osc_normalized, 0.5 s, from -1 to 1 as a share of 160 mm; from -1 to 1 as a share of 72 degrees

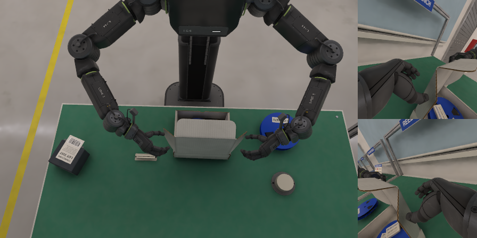R 555 -136 233, -27 80 -54, 94 34 3, 47, tips 12 9 105, 18 69 106, 3 69 105, -11 69 102, -23 71 92. L 556 172 233, -27 -80 -54, -94 34 -3, 47, tips 13 -10 105, 18 -69 106, 3 -69 105, -11 -69 102, -23 -71 92. Base. Camera 891 -56 1194, -41 -3 -91, -4 100 -1

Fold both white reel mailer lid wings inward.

[-0.195, 0.087, -0.017, -0.004, -0.088, -0.004, -0.17, 0.000, 0.000, 0.000, 0.000, 0.000, 0.000, 0.000, 0.000, 0.000, 0.000, 0.000, 0.000, 0.000, 0.000, 0.000, -0.194, -0.084, -0.022, 0.002, -0.086, -0.003, -0.15, 0.000, 0.000, 0.000, 0.000, 0.000, 0.000, 0.000, 0.000, 0.000, 0.000, 0.000, 0.000, 0.000, 0.000, 0.000, 0.000, 0.000, 0.000]
